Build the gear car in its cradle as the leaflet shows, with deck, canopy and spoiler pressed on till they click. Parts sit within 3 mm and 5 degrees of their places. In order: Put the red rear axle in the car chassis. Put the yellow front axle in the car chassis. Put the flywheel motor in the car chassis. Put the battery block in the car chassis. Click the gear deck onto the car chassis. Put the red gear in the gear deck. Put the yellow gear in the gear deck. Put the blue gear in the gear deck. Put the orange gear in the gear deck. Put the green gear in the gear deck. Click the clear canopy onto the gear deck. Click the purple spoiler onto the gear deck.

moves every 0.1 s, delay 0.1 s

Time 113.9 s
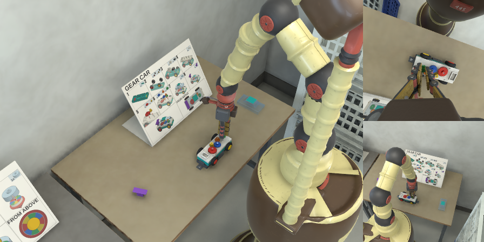C549 R537839530500600500466500406008e565674499

R502504500
R501504500
R501503500
hold
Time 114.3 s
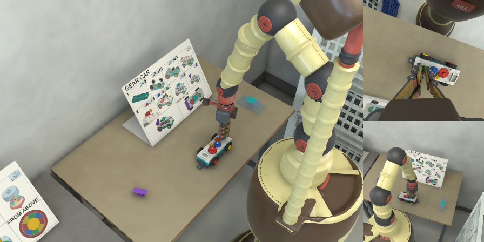C549 R537841530500600500466500406008e564676500

R501500500
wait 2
R501501500
R501504500500501500500
R501505500500504500500
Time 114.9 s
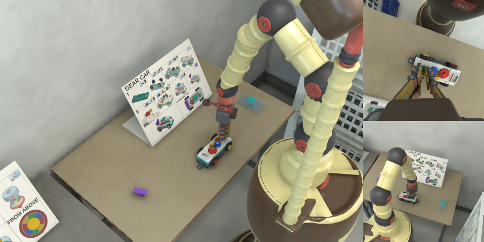C549 R537842530500600500466500406008e564676500

R500503500500508500500
R500501500501511501500
R500501500501512501500
R501501499500512500500
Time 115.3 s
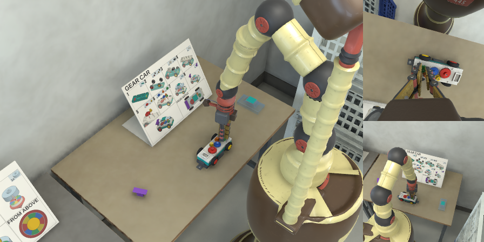C549 R537844530500600500457500410008e563678501

R501501500500511500500
R500500500500507500500
hold
hold
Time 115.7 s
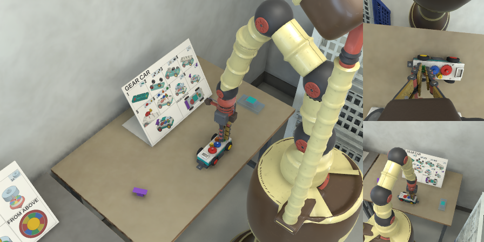C549 R537844530500600500444500417008e563678502

R501500500500500500510
R501500500500500500509
hold
hold
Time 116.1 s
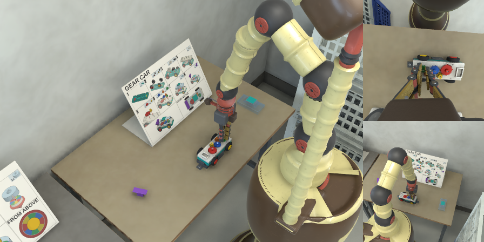C549 R537844530500600500444500417010e562678502

hold
hold
R501498499
R501491499
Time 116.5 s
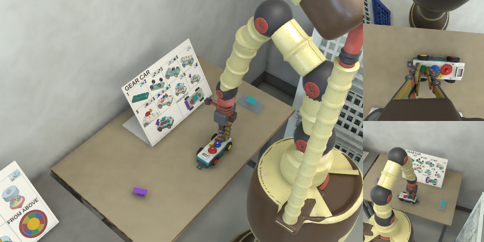C549 R537845530500600500444500417017e562678502

R502483502500500501540
R509480513500500501540
R518484526500501500540
R523490539500502500540
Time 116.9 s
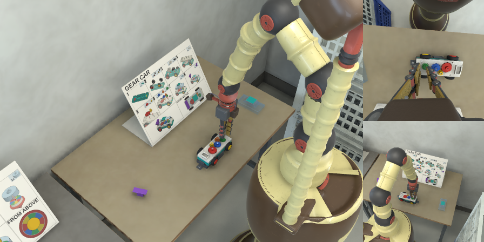C549 R539839533499600500444500417017e566675500

R526494544500502500540
R528498545500502499540
R529499545500501499540
R528499545500501499540
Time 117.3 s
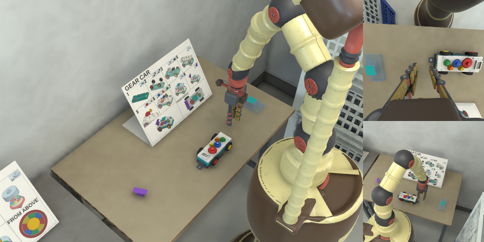C549 R550837551499600499442499419038e573675507

R528498545501502500536
R528499544
R528500544
R528502544501501499500
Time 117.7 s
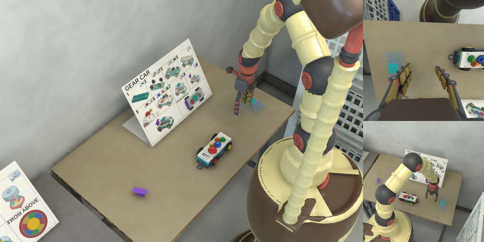C549 R562837569499600499440499420073e580678517

R527504544501502499500
R525508540
R521512534501501499500
R514514522501501499500
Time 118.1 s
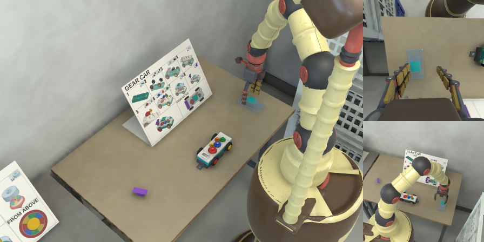C549 R573840587499600499439499421078e585684527

R507513511
R502508503
hold
hold
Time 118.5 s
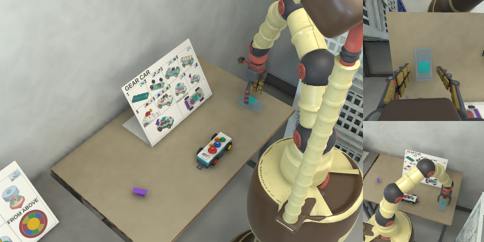C549 R575845591500600500438499421078e587689533

hold
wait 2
R500498497
hold
hold
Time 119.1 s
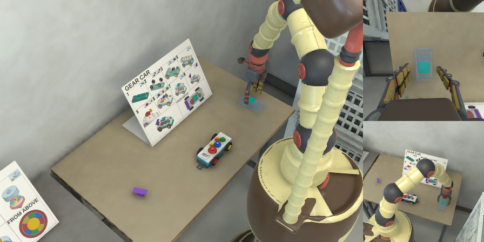C549 R575845591500600500438500421078e587689533

hold
R500507499
R501515498
R501520497
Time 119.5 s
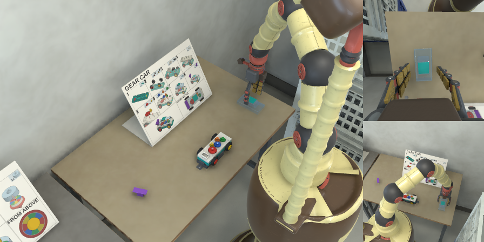C549 R575846591500600500438500421078e586690533

R500517499
R500513499
R500510499
hold
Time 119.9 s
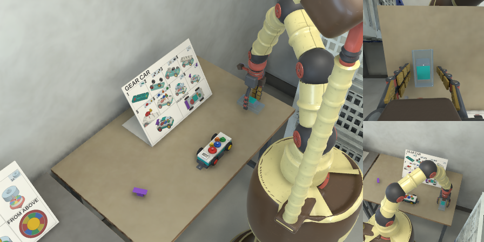C549 R575854591500600500438500421078e586695537

R501501498
hold
R500499498500500500469
R500498499
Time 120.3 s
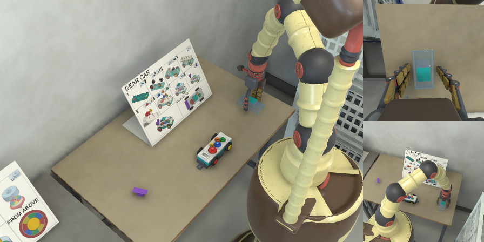C549 R576855591500600500438500421078e586696538

hold
hold
hold
hold
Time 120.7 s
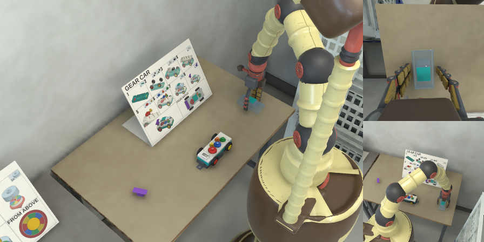C549 R576855591500600500438500421072e586696538

hold
hold
hold
hold
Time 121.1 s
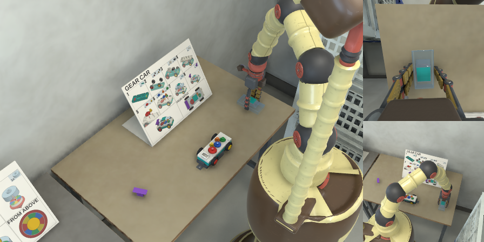C549 R576855591500600500438500421058e586696538

hold
hold
R500497499
R500490499
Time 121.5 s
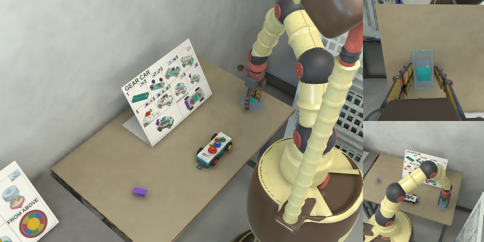C549 R576855591500600500438500421058e586696538

R499480498
R498469496500499500500
R495463491500496500500
R491464485500489500500
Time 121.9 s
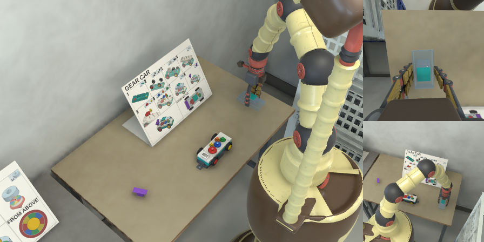C549 R575849590500600500438500421057e586691534

R486470479500483500500
R482480473499480500500
R481487470499480500500
R480493468499480501500
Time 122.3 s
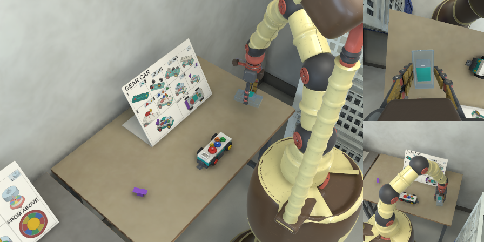C549 R569837581500600500459501409057e584682524

R479495468500479501500
R480497467500479501500
R480498466499480500500
R479498467499480500500
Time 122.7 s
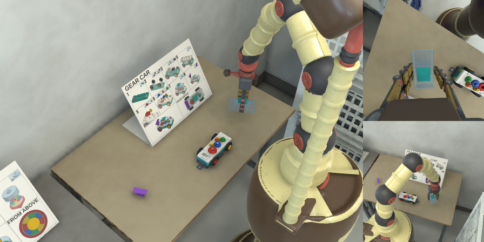C549 R560835568500600501488501401057e580678517

R479499467500479501500
R479499467500479501500
R480499467499480501500
R480498468499480500500
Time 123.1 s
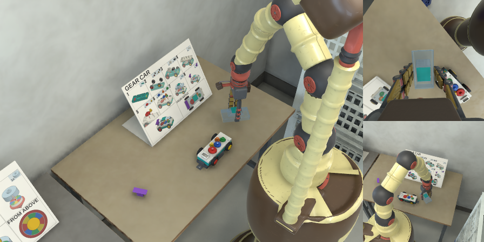C549 R551836555500600501517501401057e575676510

R480498467499480501500
R479498467500480501500
R480499467500480501500
R480499468499479500500
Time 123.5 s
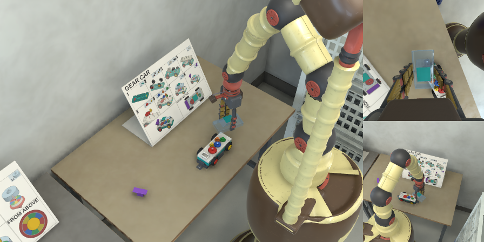C549 R543835544500600501541501409057e571674503

R480500468499479500500
R480501469499479501500
R481502469499481501500
R485504476499486501500
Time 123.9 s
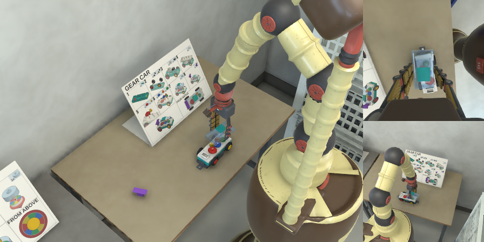C549 R534836530500600501569500427057e566673497

R491507484499492501500
R496506493
hold
R501498500500500500500
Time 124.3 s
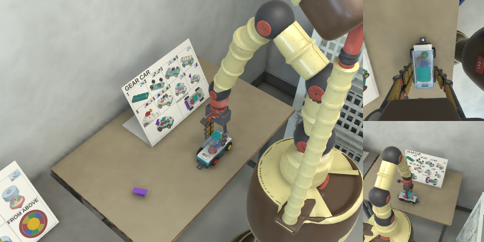C549 R530839524500600500576500435057e562674495

R502498500
hold
hold
hold
hold
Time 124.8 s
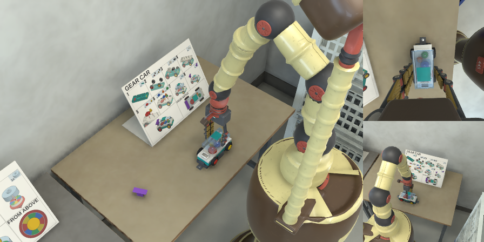C549 R530839524500600500576500435057e562674495

R502499501
hold
hold
hold
R501502500
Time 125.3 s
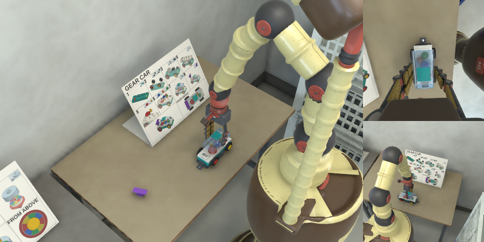C549 R530839524500600500576500435057e562675495

R501505499500499500500
R501508499
R501508500
R502508500
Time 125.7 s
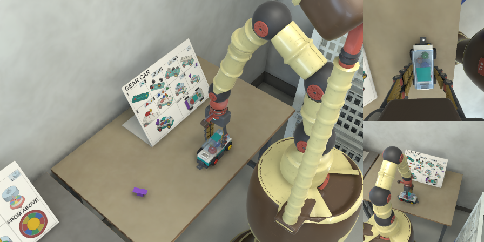C549 R530842524500600500576500435057e560676496

R502507500
R501507500
R501507500
R501510500500500501500
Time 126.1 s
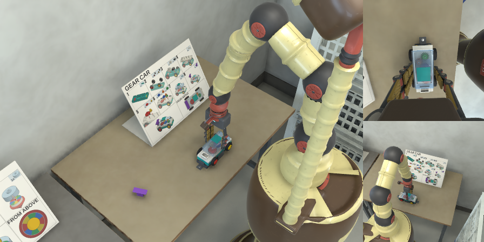C549 R530844524500600500576500435058e558678497

R501513500
hold
hold
R500508500
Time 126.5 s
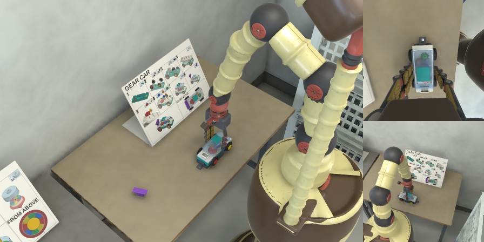C549 R530844524500600500576500435058e558679498

R501503500
R501498500
R501494500
hold
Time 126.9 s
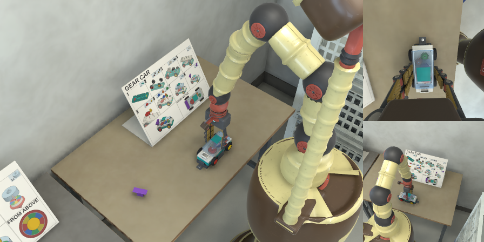C549 R530844524501600500576500435057e558678498

R501494500
hold
hold
hold
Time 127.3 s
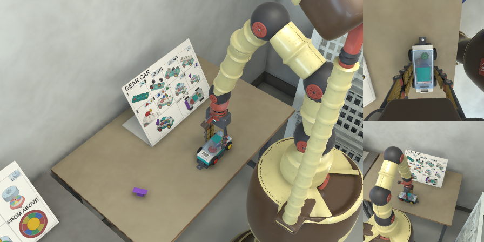C549 R530843524500600500576500435057e559677497

R500501501
R500503501500500500514
R500503500
hold
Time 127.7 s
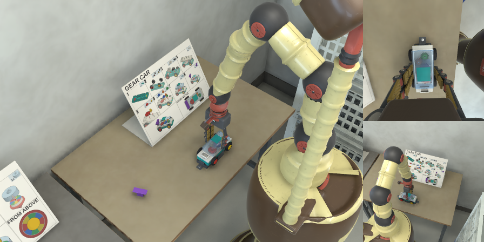C549 R530844524501600500576499435057e559678497

hold
hold
R502499500
hold
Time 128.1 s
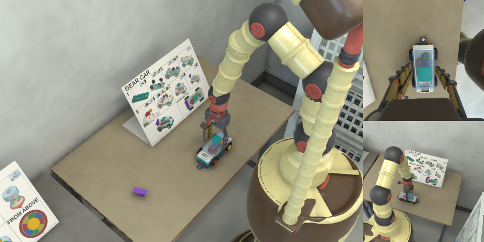C549 R530844524500600500576500435072e558678498

hold
R501497500
R501492500
R501484500
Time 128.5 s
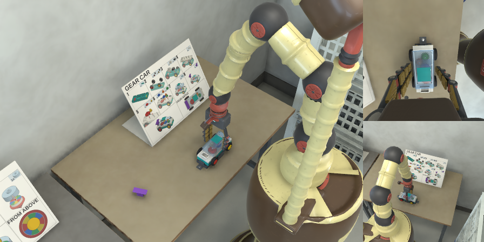C549 R530844524500600500576500435072e559678497

R501476500
R499473498500500501503
R488477490500498500500
R475483481500495500500
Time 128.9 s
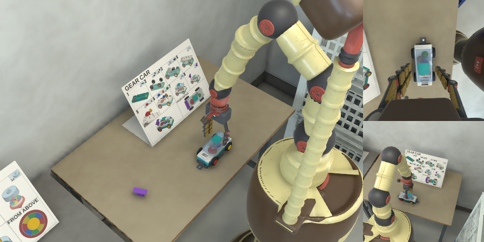C549 R530836524499600500576501435072e563673493

R463491474499493499500
R458495471499493500500
R457498469499493500500
R458498468500493501500
